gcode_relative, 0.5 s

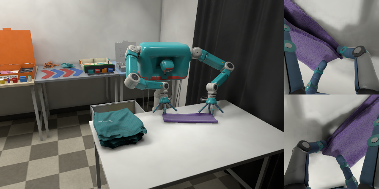R 304 -35 827, 35 3 -94, 93 -13 35, 32, tips 0 -23 123, 95 0 110, 0 22 123, -93 0 112. L 358 339 828, 34 -5 -94, -93 13 -34, 32, tips 0 23 123, 95 0 110, 0 -23 123, -96 0 108. Base. Camera 1773 -472 1615, -91 15 -39, 15 99 3

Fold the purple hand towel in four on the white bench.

T1 G91 G1 X-30.0 Y3.6 Z-1.0 A-0.9 B9.0 C-0.1 S31.9
T2 G91 G1 X-29.8 Y4.3 Z-0.7 A1.1 B8.3 C0.1 S31.8
